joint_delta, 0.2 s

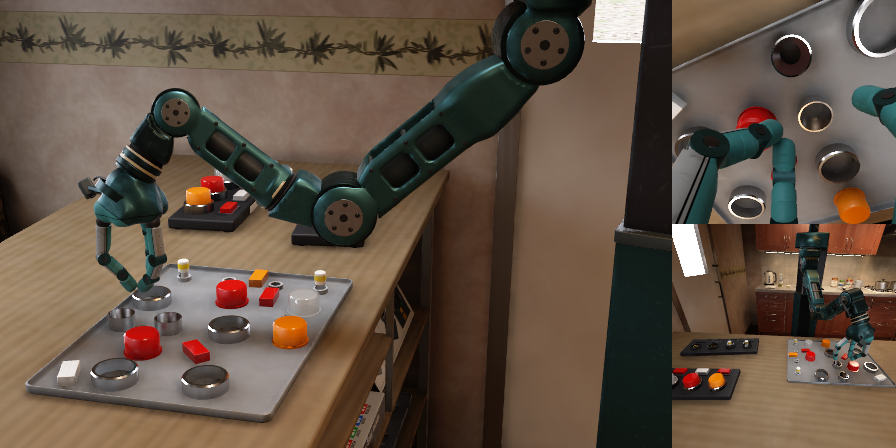R joints -28 42 87 16 -91 160, 547 279 932, 0 -1 -100, -60 -80 1, 40, tips 0 -10 152, 56 33 153, -9 5 152. Torso joints 626. Base. Camera -273 1183 1405, 46 -83 -31, -88 -48 -1

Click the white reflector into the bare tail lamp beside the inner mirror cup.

R448540411495554496499t500499500i500500499m500500500 B500500500
